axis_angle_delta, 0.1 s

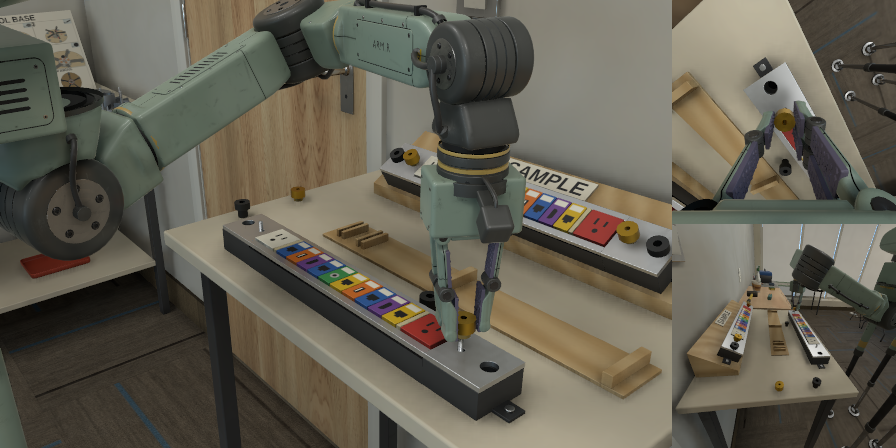R 503 -338 81, 0 -1 -100, -85 53 0, 22. Base. Camera 51 -738 438, 55 73 -40, 80 -61 -2

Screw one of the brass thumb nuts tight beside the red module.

position: 0.0 0.0 -0.6; gripper: 1.2
base: 0.0 0.0 0.0
